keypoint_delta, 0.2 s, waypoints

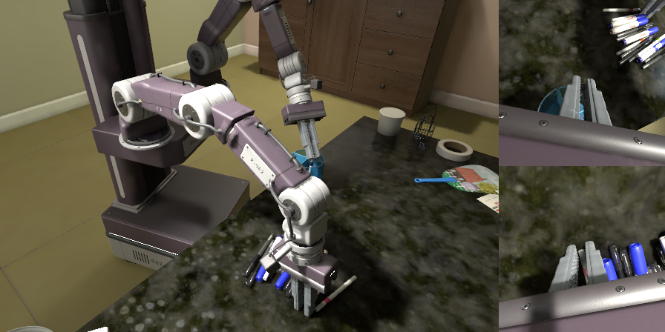R 113 619 401, 8 99 -8, -75 11 65, 13. L 177 503 785, 20 73 -66, -95 -1 -30, 8. Camera 633, 0 57 82, 100 0 0

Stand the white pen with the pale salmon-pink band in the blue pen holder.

R500501500490502509510499492 L500500500485499495515500504
